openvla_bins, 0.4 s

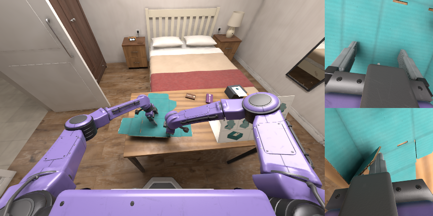R 50 147 743, -3 41 91, 20 -89 41, 0. L -50 79 826, 34 59 73, -4 79 -62, 93. Base. Head 0 52. Camera 717, 0 -62 -79

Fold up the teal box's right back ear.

156 116 134 112 179 202 0 128 128 128 128 128 128 255 128 128 128 128 128
